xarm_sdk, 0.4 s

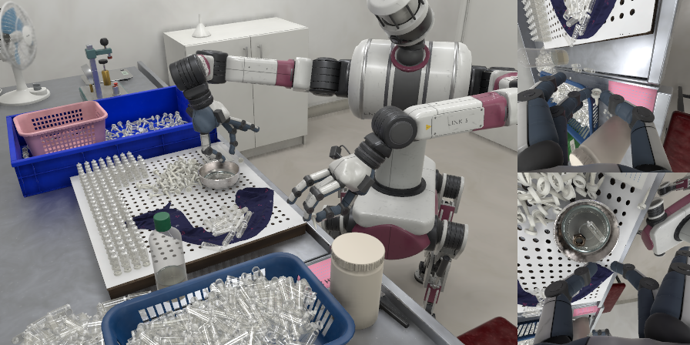R 568 -426 126, -15 28 -95, -87 42 26, 19, tips 0 -19 145, 23 101 130, 0 18 146, -23 102 129. L 780 -134 117, 33 -55 -77, -48 60 -64, 12, tips 0 4 141, 23 -62 147, 0 -26 148, -23 -40 147. Camera 1611 30 676, -83 -29 -48, -31 95 -4
right.set_servo_cartesian([568.4, -426.1, 126.1, 164.6, 10.7, -118.4])
right.set_gripper_position(129)
right.move_thumb(0.0, -19.0, 145.0)
right.move_index(23.0, 101.2, 130.5)
right.move_middle(0.0, 17.8, 146.3)
right.move_ring(-23.0, 102.5, 129.1)
left.set_servo_cartesian([780.0, -134.0, 116.7, -140.1, -3.5, -144.5])
left.set_gripper_position(79)
left.move_thumb(0.0, 3.7, 141.2)
left.move_index(23.0, -62.1, 146.8)
left.move_middle(0.0, -25.8, 147.9)
left.move_ring(-23.0, -40.4, 146.9)

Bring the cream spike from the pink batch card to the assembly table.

right.set_servo_cartesian([558.0, -436.1, 120.9, 171.9, 7.3, -102.0])
right.set_gripper_position(131)
right.move_thumb(0.0, -19.6, 145.0)
right.move_index(23.0, 102.5, 129.3)
right.move_middle(0.0, 17.9, 146.2)
right.move_ring(-23.0, 103.0, 128.4)
left.set_servo_cartesian([780.1, -133.9, 116.6, -140.1, -3.5, -144.5])
left.set_gripper_position(0)
left.move_thumb(0.0, 1.0, 139.6)
left.move_index(23.0, -62.1, 146.9)
left.move_middle(0.0, -19.9, 146.7)
left.move_ring(-23.0, -40.7, 147.0)
